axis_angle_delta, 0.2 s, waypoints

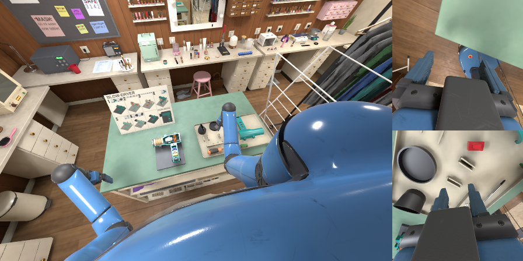R 487 -418 83, -1 0 -100, -85 -53 0, 42. L 441 371 121, 1 0 -100, 1 -100 0, 94. Base. Camera 94 -30 860, 50 -23 -83, -42 -91 0

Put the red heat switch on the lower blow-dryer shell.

right position: -0.2 -5.6 -0.5; rotation: -0.03 -0.06 -1.00 7.5
left position: 0.0 0.0 0.0
base: 0.0 0.0 0.0
